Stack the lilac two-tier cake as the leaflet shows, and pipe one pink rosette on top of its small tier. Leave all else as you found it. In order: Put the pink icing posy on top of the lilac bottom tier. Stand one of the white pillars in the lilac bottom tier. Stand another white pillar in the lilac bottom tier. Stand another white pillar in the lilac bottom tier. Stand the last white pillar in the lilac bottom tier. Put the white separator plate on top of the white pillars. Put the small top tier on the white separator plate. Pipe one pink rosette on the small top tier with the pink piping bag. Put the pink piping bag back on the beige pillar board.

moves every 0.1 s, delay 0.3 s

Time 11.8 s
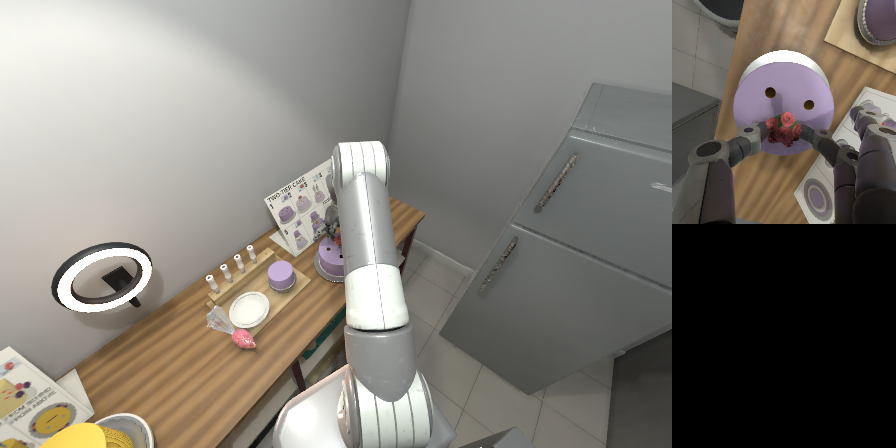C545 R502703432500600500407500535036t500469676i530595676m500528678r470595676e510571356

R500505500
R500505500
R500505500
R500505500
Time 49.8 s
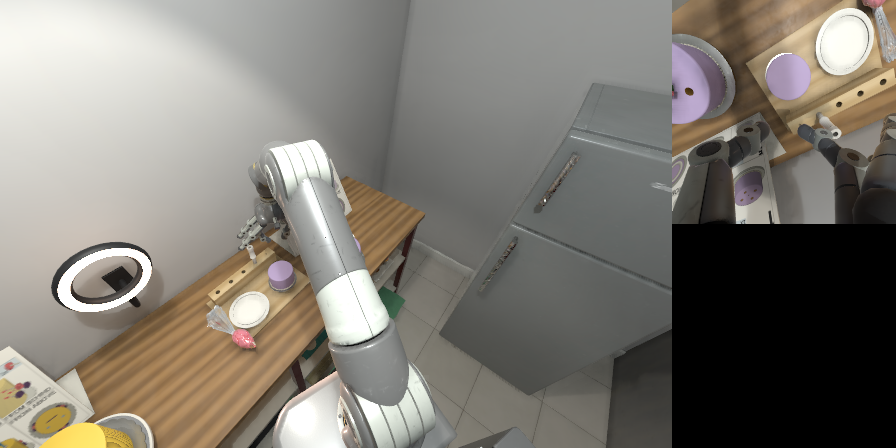C545 R436686419496600498406495467037t500469676i530625657m500529678r470625657e480568344

R461511500
R476516500
R491516500
R499510500
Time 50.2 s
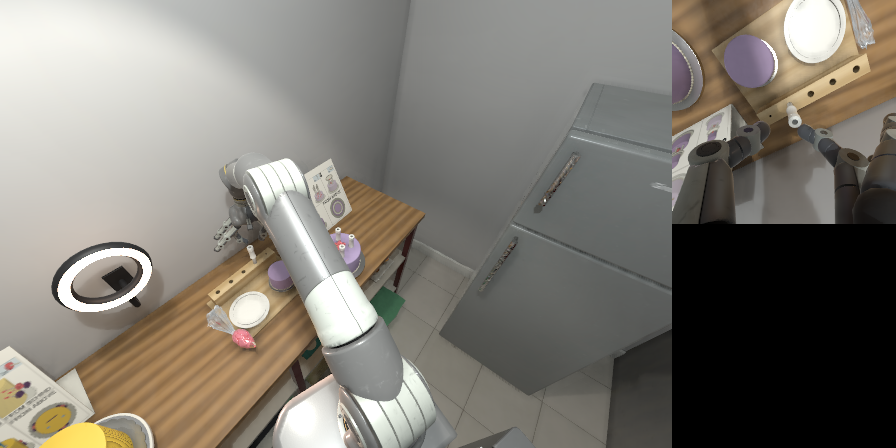C545 R416688418496600498406496467037t500469676i530625657m500529678r470625657e470579345

hold
hold
hold
R501508500
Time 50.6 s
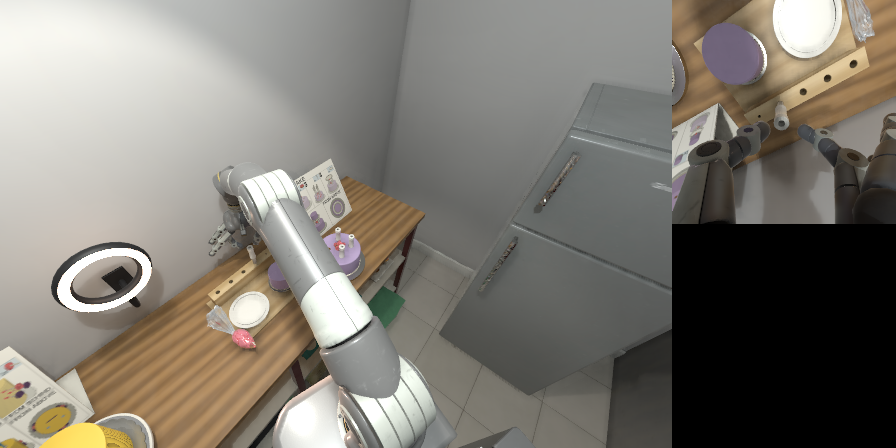C545 R413693418496600498406495467037t500469676i530625657m500529678r470625657e468582346

R501516500
R501518500
R500514501
R500507500
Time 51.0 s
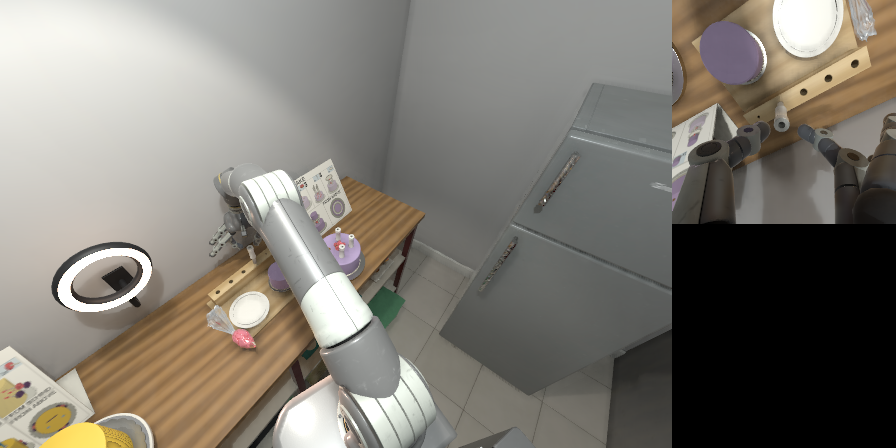C545 R413696418496600498406495467037t500469676i530625657m500529678r470625657e467584347

hold
R501500500
Rt500504500m500496500
Rt500511500m500488500
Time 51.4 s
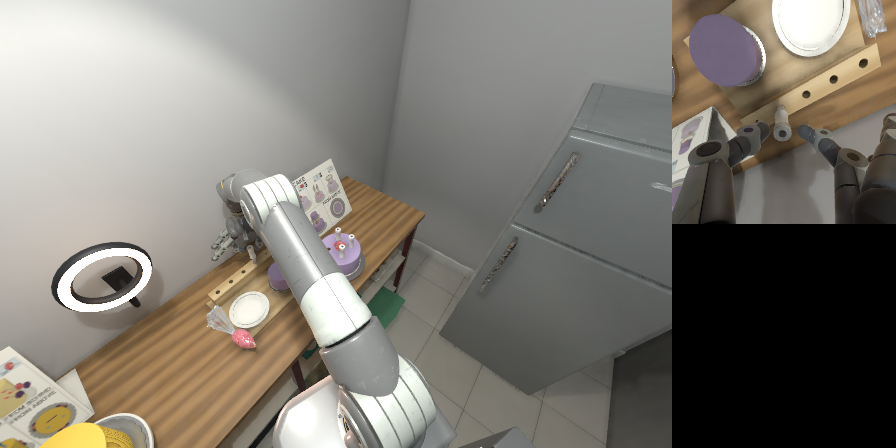C545 R413700418496600498406495467037t500469676i530625657m500529678r470625657e467586348

R500500500t500511500
Rt500502500m500497499
Rt500505498i500496504m500492497r500496504
Rt500509497i500493506m500485494r500493506
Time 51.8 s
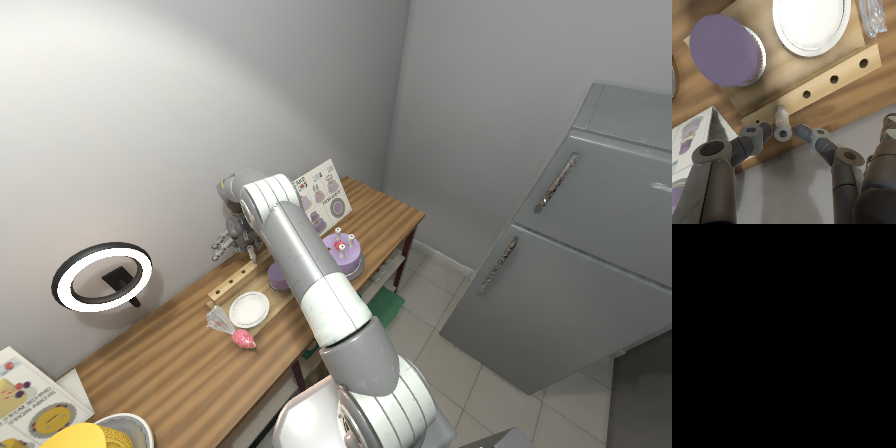C545 R414700418495600498406495467021t500476676i530625657m500521678r470625657e467586348

Rt500511496i500493506m500483494r500493506
Rt500511496i500492506r500492506
Ri500492506r500492506
Ri500492506r500492506
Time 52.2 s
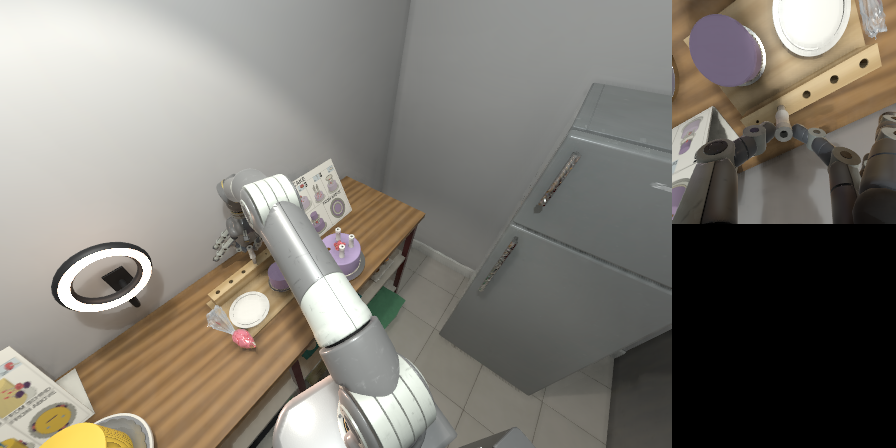C545 R414700418495600498406495467019t500477675i530619662m500519677r470619662e467586348

Ri500492505m500484494r500492505
R500498500i500492505r500492505
R500489500
R500477500i500493504r500493504
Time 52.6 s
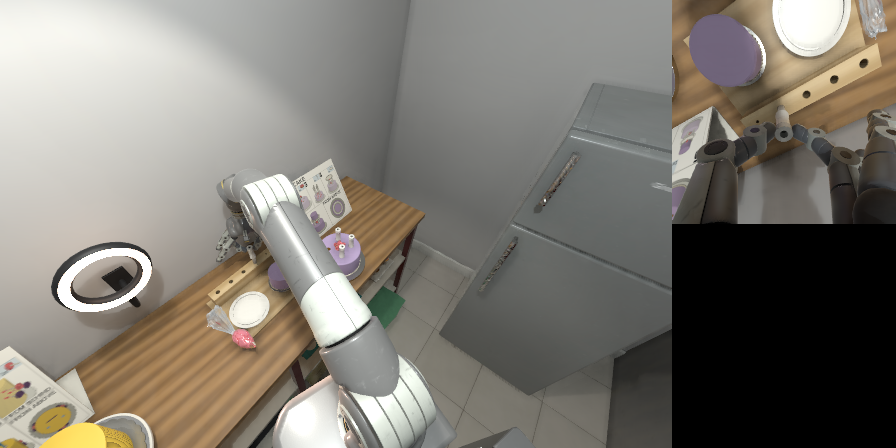C545 R413700418495600498406495467018t500478675i530609669m500519677r470609669e467586348

R500466499
R501459500e502480490
R502453500i500497501r500497501
R505453500
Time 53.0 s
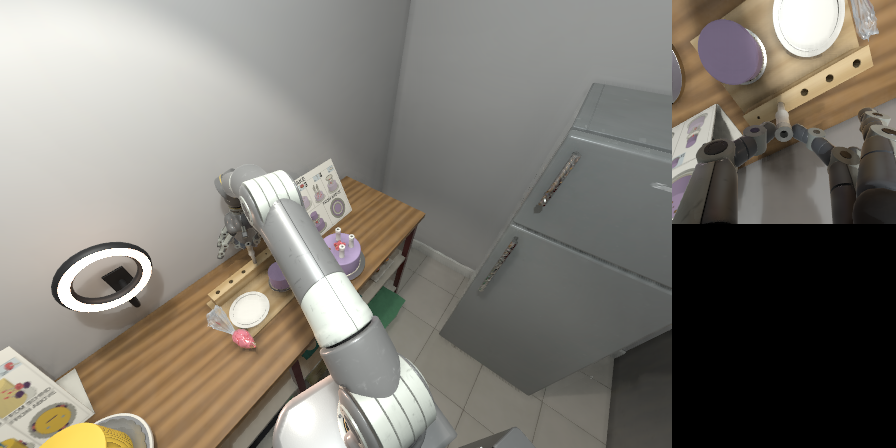C545 R413691418495600499406495467018t500478675i530601674m500519677r470601674e468581346

R521464503i500497501r500497501
R539478507i500496501r500496501
R550488508
R552494508
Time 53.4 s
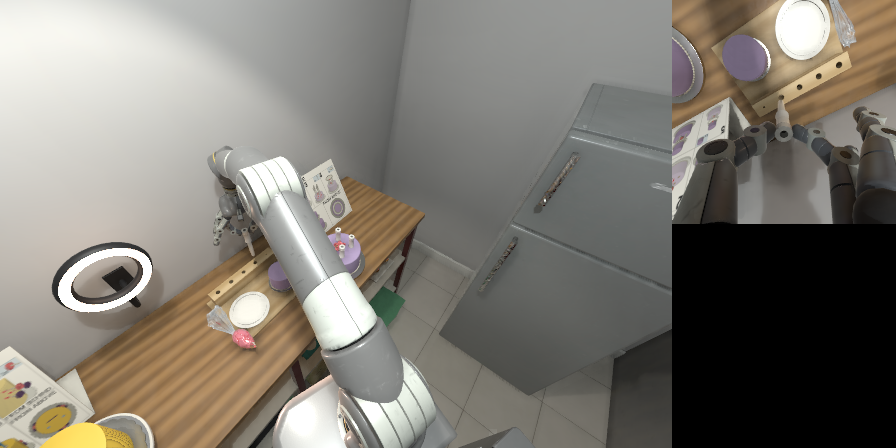C545 R418672419495600499406495467018t500478675i530598675m500519677r470598675e473570342

R552496507
R552497507
R552497508
R553497508
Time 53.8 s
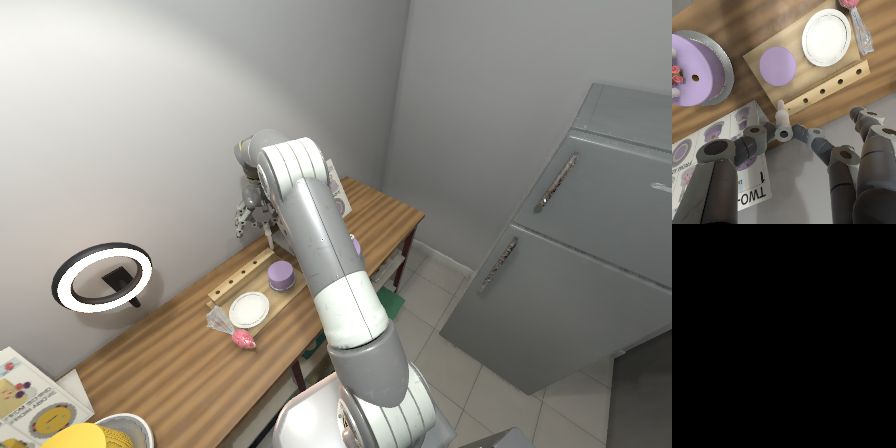C545 R440669422495600499406495467018t500478675i530594676m500519677r470594676e484562341

R552498508
R552498508
R553499508
R551501507e519498502
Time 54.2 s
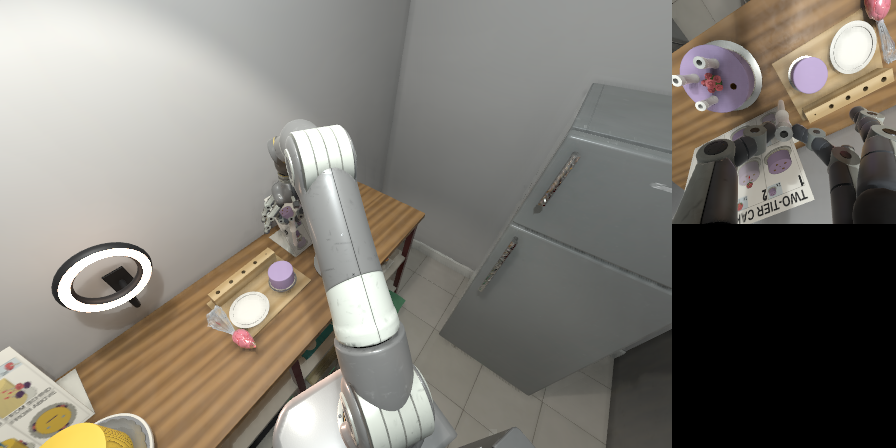C545 R464668426495600499406495467018t500478675i530594676m500519677r470594676e495557342

R544511506e515503505
R534521505e512507509
R519523503e506508509
R506519501
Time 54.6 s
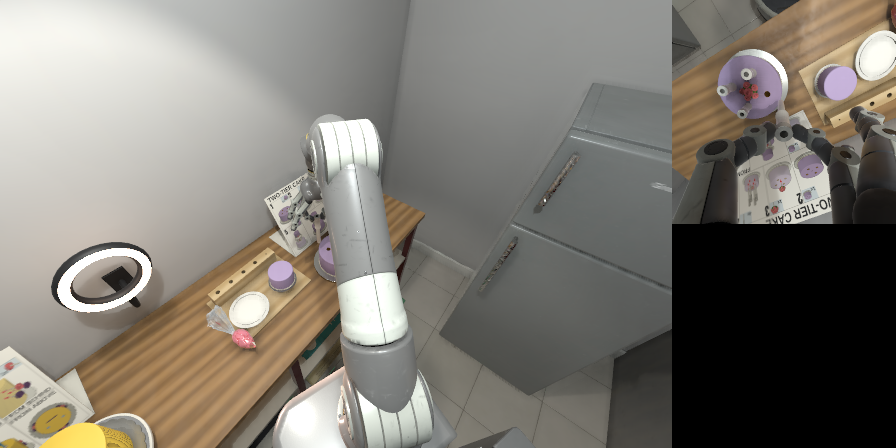C545 R486669429495600499406495467018t500478675i530594676m500519677r470594676e504556343

R499511499
R499503500
hold
hold
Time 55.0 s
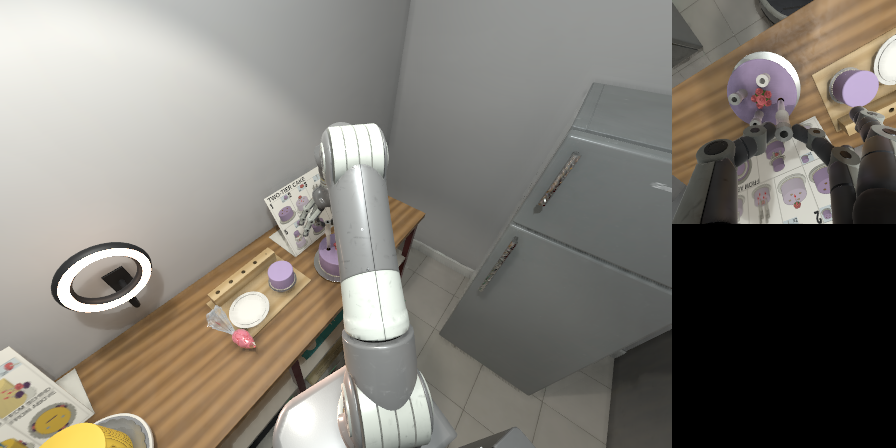C545 R491677430495600498406495467018t500478675i530594676m500519677r470594676e506559346

hold
R500502500
R501504500
R501505500
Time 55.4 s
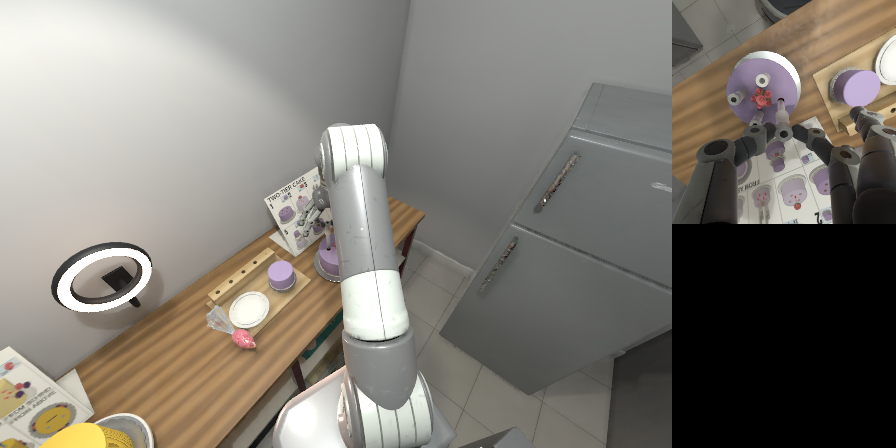C545 R491678430495600498406495467018t500478675i530594676m500519677r470594676e506559346

R500505499
R500506499
R500505500
R500503500
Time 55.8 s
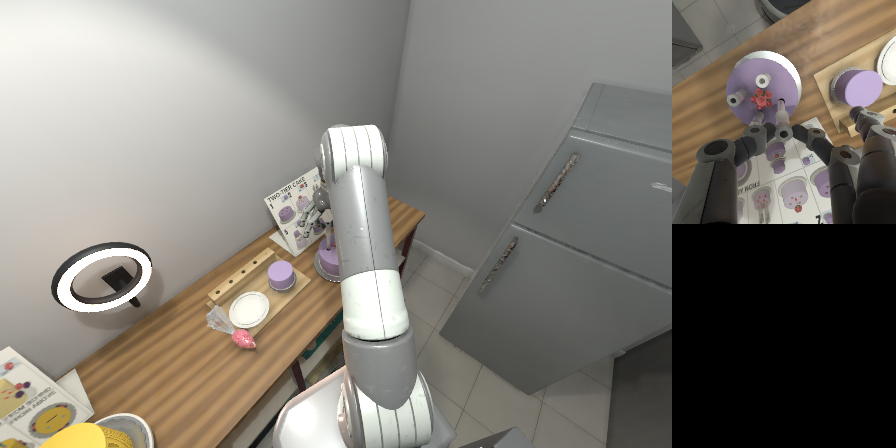C545 R491680430495600498406495467018t500478675i530594676m500519677r470594676e506560347

hold
hold
R500510500
R500521500
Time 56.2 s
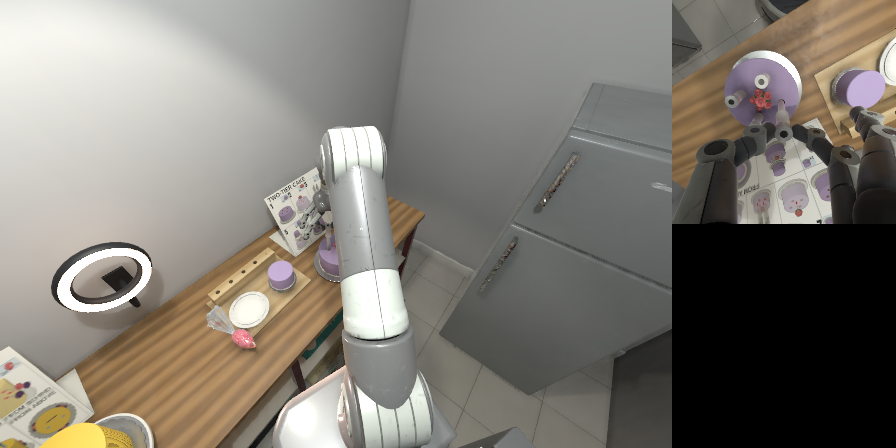C545 R491681430495600498406495467018t500478675i530594676m500519677r470594676e506560347

R500529500
R500532500
R500528500
R500523500
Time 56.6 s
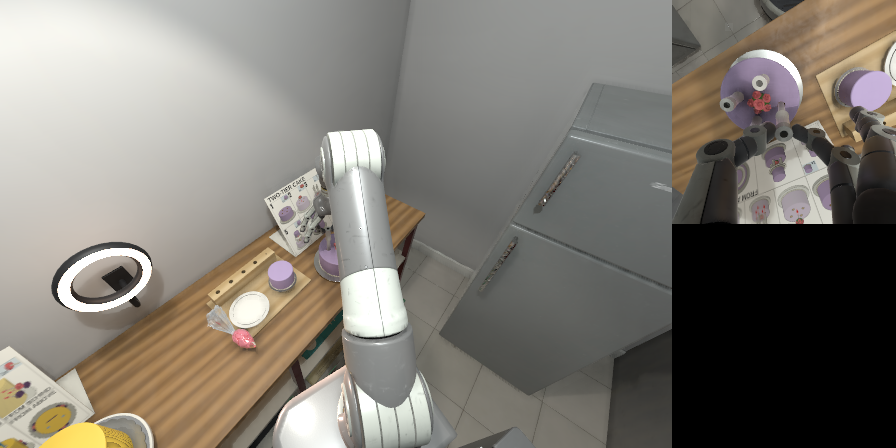C545 R491689430496600498406495467018t500478675i530594676m500519677r470594676e506564350

R501516500
R501510500
R500505500
hold
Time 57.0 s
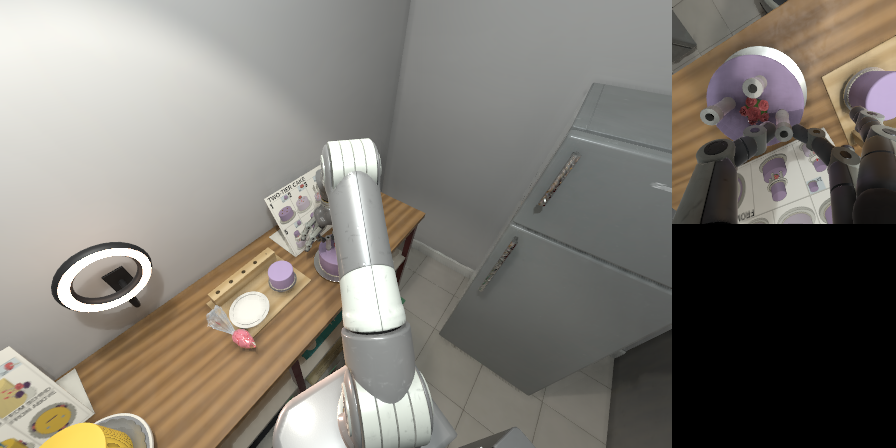C545 R491700430496600498406495467018t500478675i530594676m500519677r470594676e505570354

hold
hold
Rt500506498m500492497
Rt500499500m500499500
R500499500t500498500m500501500
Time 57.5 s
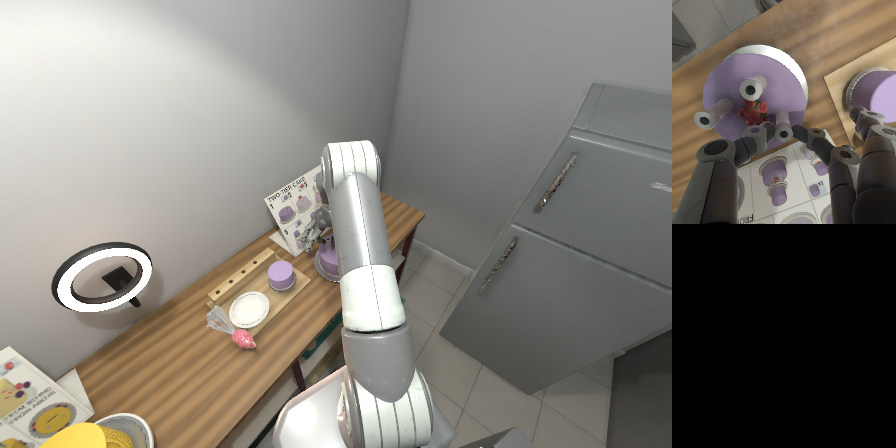C545 R491701430495600498406495467018t500478675i530594676m500519677r470594676e505570354

Rt500497500m500502500
Rt500497500m500503500
R501498500t500494500i500509496m500507500r500509496
R500489500i500516492r500516492
R500477499i500521488r500521488
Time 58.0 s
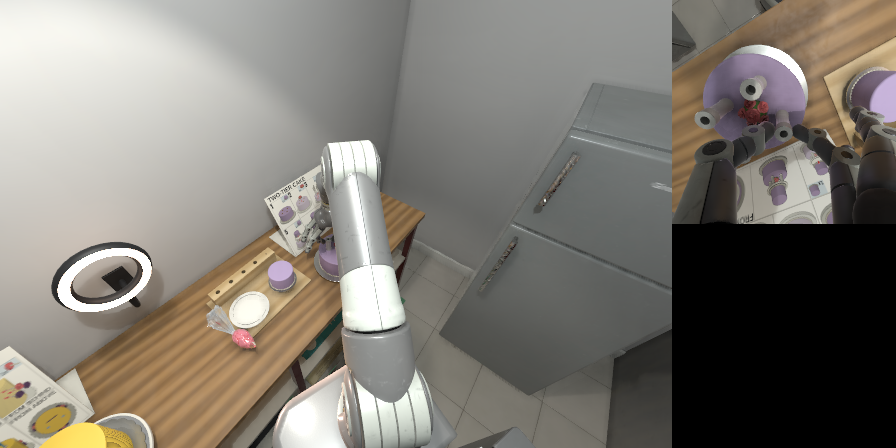C545 R491701430495600498406495467023t500475675i530594676m500521678r470594676e505570354

R497464497t500490500i500519488m500511500r500519488
R492459494500502500500t500482500i500514490m500518500r500514490
R479474484500508500500t500476500i500508493m500524500r500508493
R466493474499513499500t500473500i500504496m500526500r500504496
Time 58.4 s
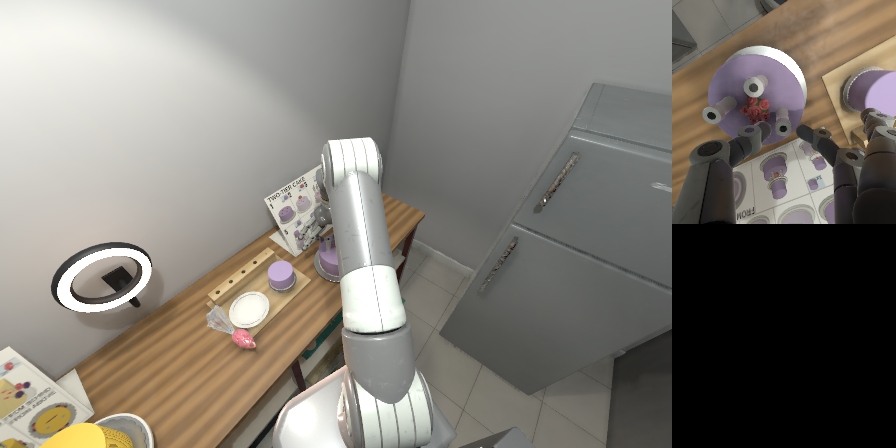C545 R491694429495600499406495467035t500469675i530613666m500528678r470613666e506565350

R459504469499516499500t500472500i500503497m500527500r500503497e471489483
R457507468499516499500t500471500m500527500
R458508467499516499500t500470500m500527500
R459507467500516499500t500476499m500518500
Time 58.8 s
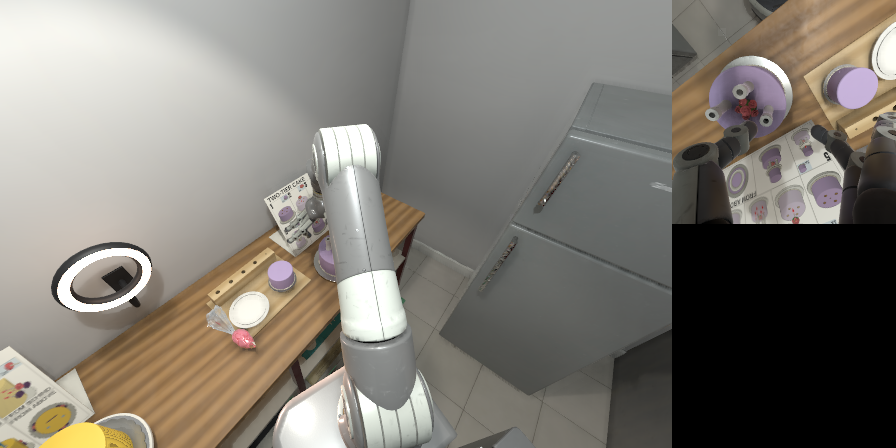C545 R480685421496600499402495481089t500444676i530620661m500556678r470620661e498557342

R458507467500516499500t500487500i500504496m500512500r500504496
R458508467500516499500m500505500
R458508467500515499500t500498500
R459507468499515499500i500504496r500504496
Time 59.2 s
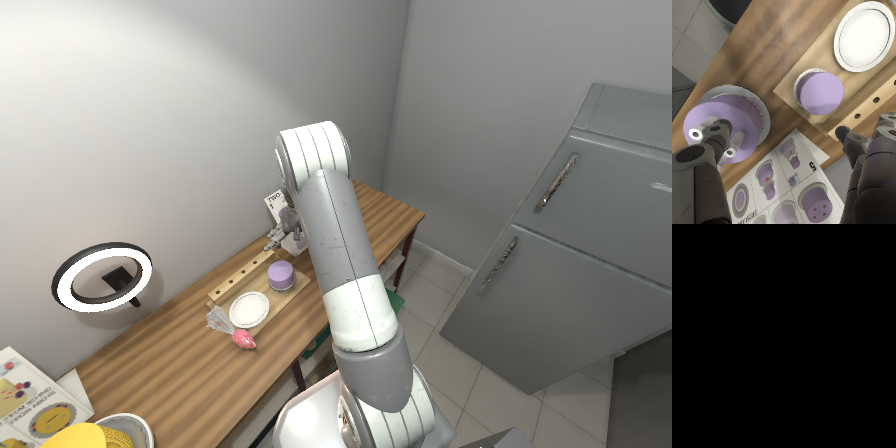C545 R461688406497600500400497507152t500411676i530622659m500587678r470622659e485554335

R458507468499516500500
R458508468500516500500
R458508467500516499500e469505477
R460510468500516499500
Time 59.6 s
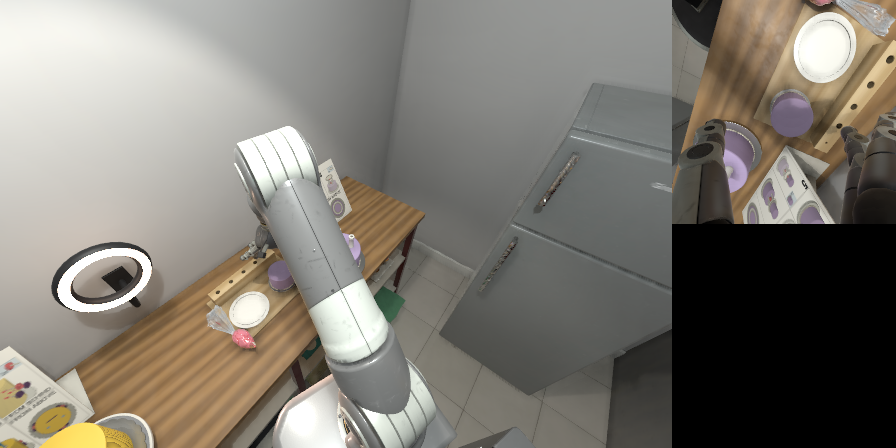C545 R443692392498600500405499531152t500407676i530622660m500591678r470622660e474554327

R463517471500515499500
R469526476500513500500
R479536484500508500500
R489541491
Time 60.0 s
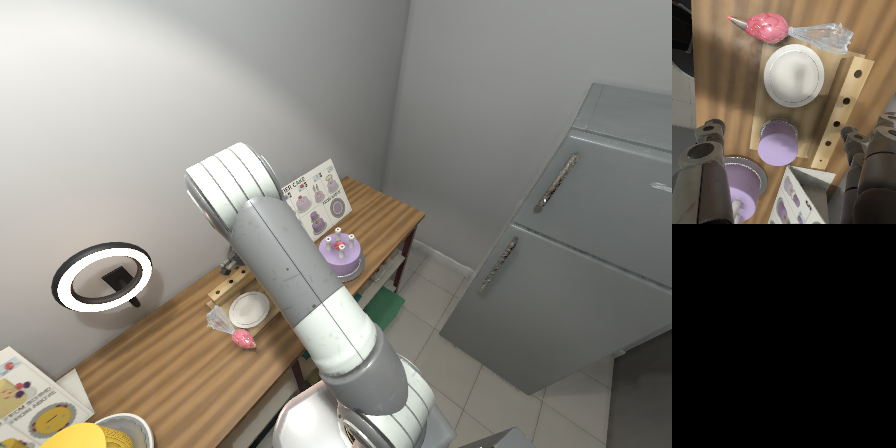C545 R424696378500600500416500554152t500407676i530622660m500591678r470622660e460558318

R496535496
R500523500
R501511500
hold
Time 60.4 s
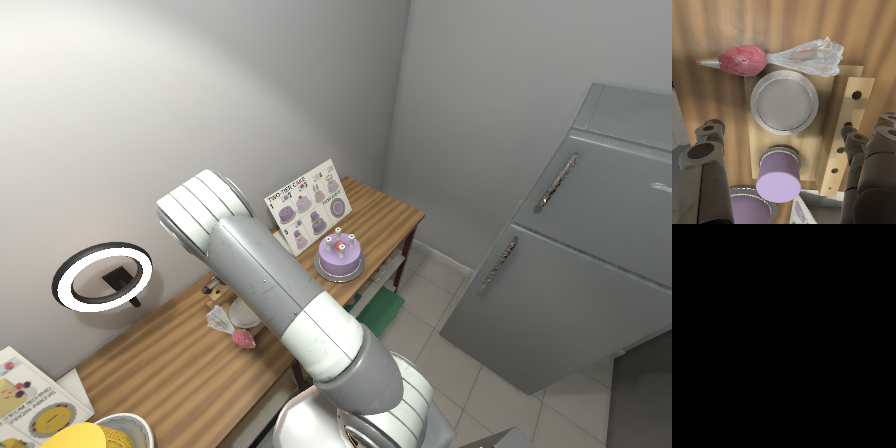C545 R416712371501600500422501563152t500407676i530622660m500591678r470622660e452568319

hold
hold
Ri500503498r500503498
Ri500496504r500496504
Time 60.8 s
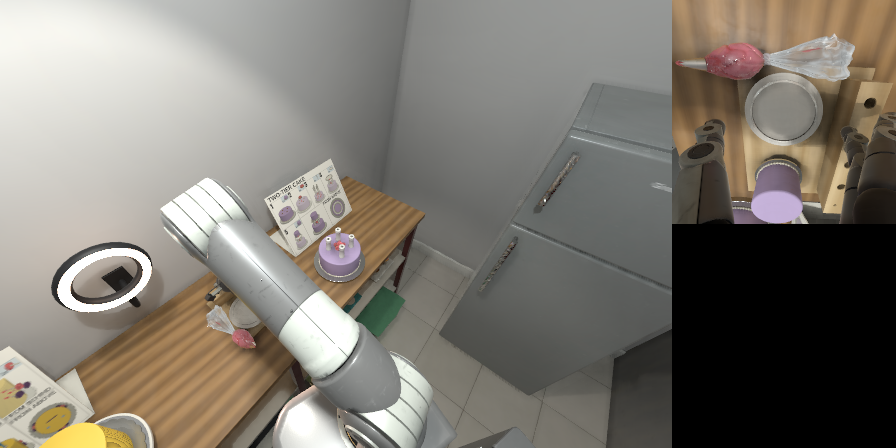C545 R416717371500600500422500562152t500407676i530622660m500591678r470622660e451570321

Ri500486511r500486511
Ri500473517r500473517
Ri500477514r500477514
hold
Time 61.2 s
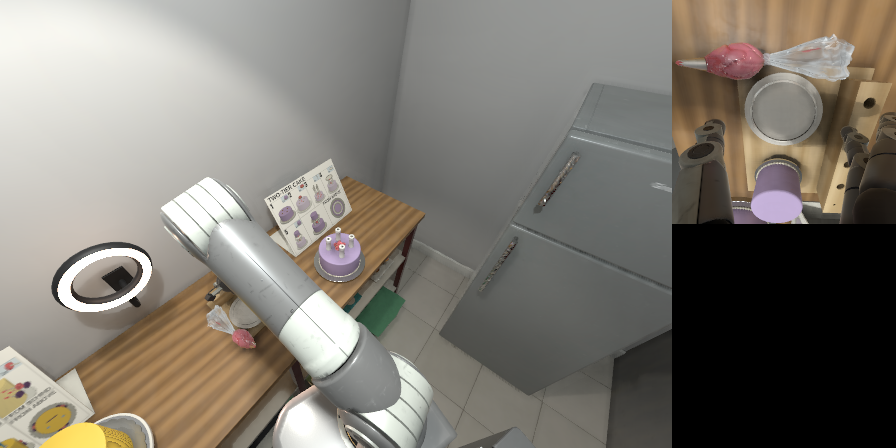C545 R416717371500600500422500562152t500407676i530618663m500591678r470618663e451570321

Ri500491504r500491504
Ri500494502r500494502
hold
R501505500
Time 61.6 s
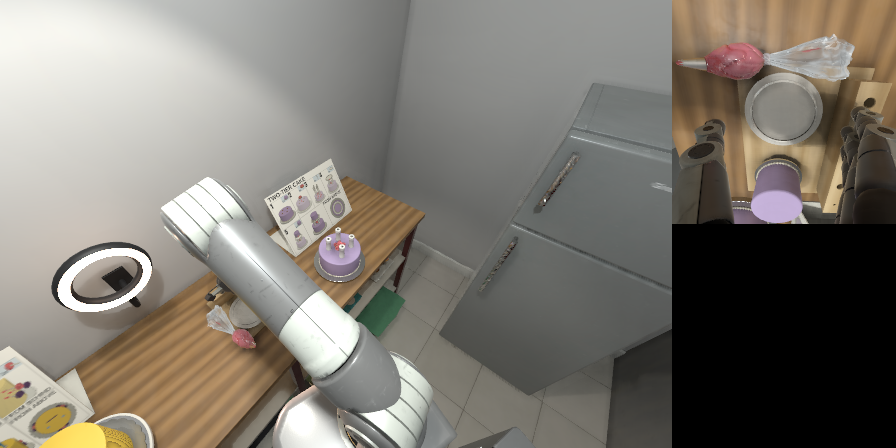C545 R416717371500600500422500562152t500407676i530595677m500591678r470595677e451570321

R503512499
R503519499
R501523500
R500522501
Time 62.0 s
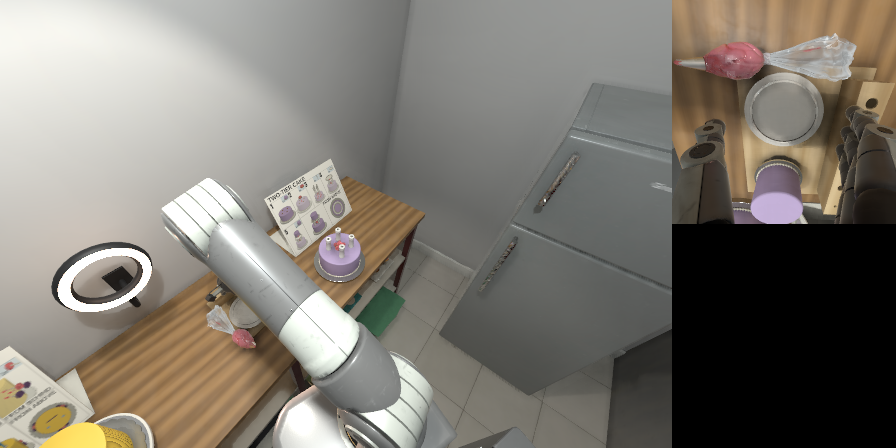C545 R417719371500600500422500562152t500407676i530590678m500591678r470590678e451572322

R499518501
R499513500
R500511499
R500509500
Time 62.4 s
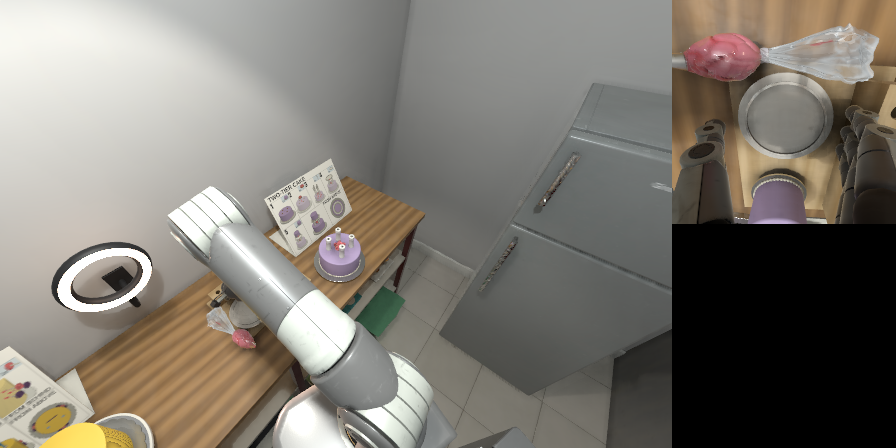C545 R417729371500600500422500562152t500407676i530590678m500591678r470590678e449578325

R500509501
R500507501
hold
hold
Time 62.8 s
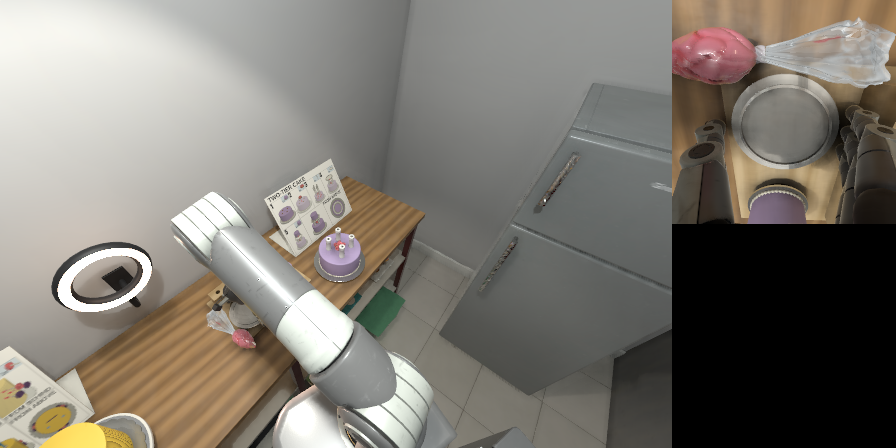C545 R417733371500600500422500562152t500407676i530590678m500591678r470590678e447582326

hold
Rt500508500i500492500m500491500r500492500
Rt500512500i500488500m500488500r500488500
Ri500489499m500489499r500489499
Rt500501500i500490500m500504500r500490500
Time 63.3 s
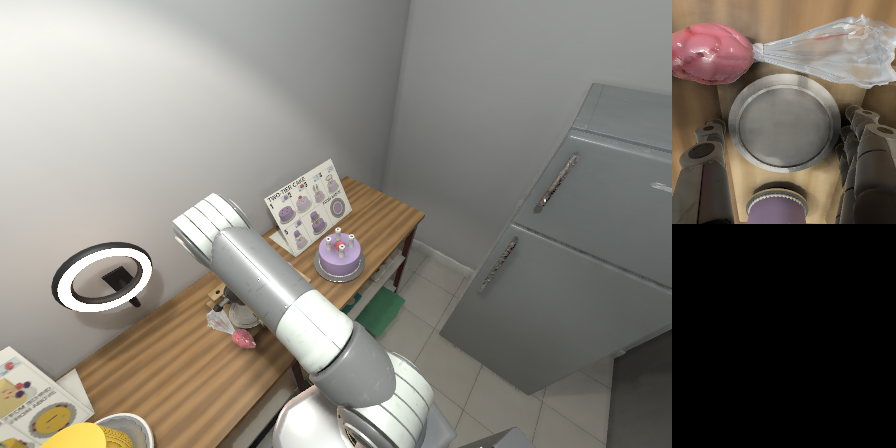C545 R417734371500600500422500562152t500408676i530590678m500590678r470590678e447582327

Rt500501501i500501500m500497501r500502500
Rt500508503i500501501m500492502r500501501
Rt500516505i500497502m500490502r500498502
R500500500t500516504i500494502r500493502
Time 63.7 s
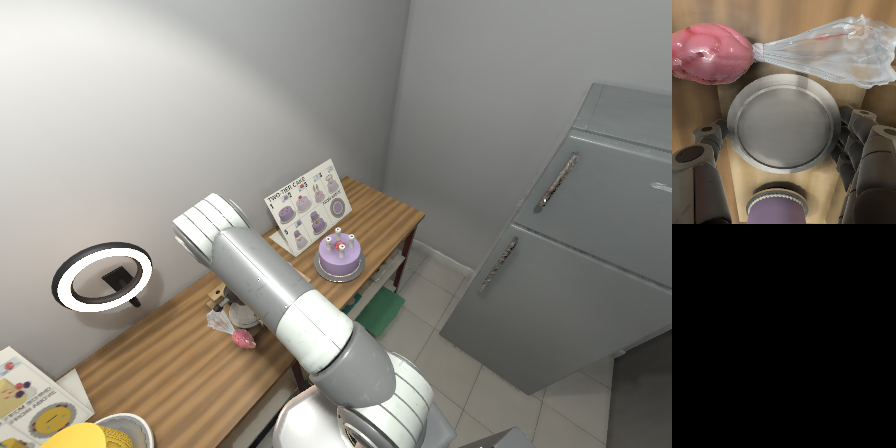C545 R417734371500600500422500562149t500413676i530578678m500586678r470577678e447582327

Rt500516503i500492501m500489502r500492501
Rm500487503r500492501
hold
hold
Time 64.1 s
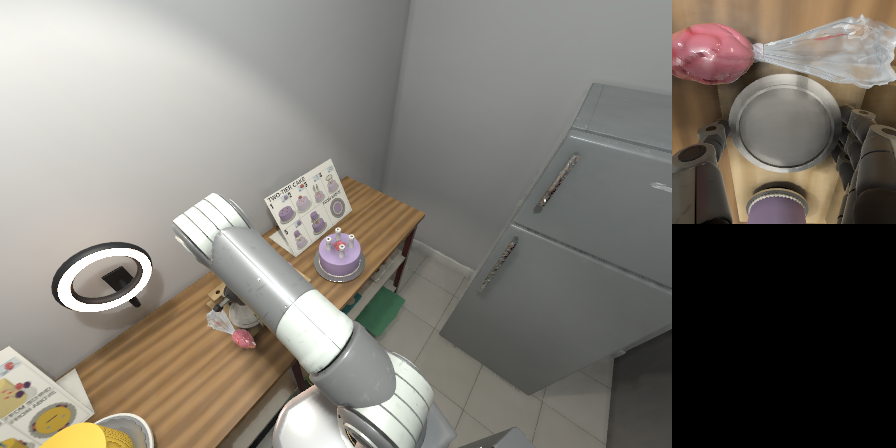C545 R417734371500600500422500562145t500416677i530578679m500584677r470578679e447582327

R502491501
R503481503
R502472504
R502467502
R501458501e509472485
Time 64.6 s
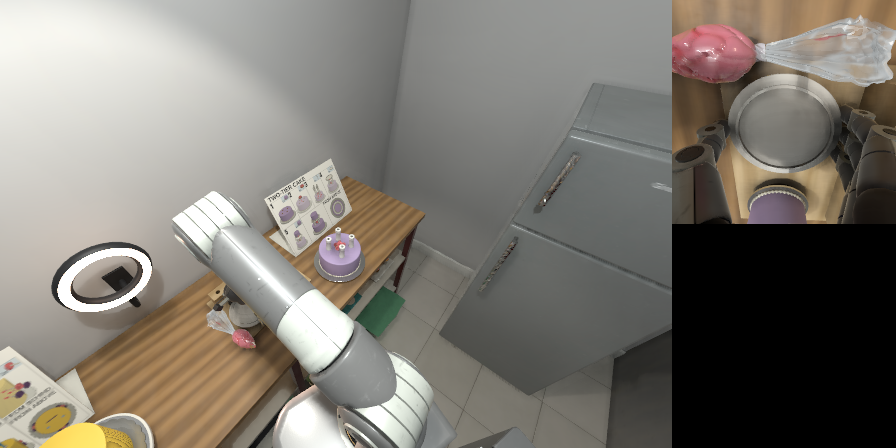C545 R417730372500600500422500562145t500416676i530578678m500584677r470578679e449579326

R502452500e512469483
R507454500498498501500e519470490
R512461502495496503500e525475500
R514472504492494505500e530483513
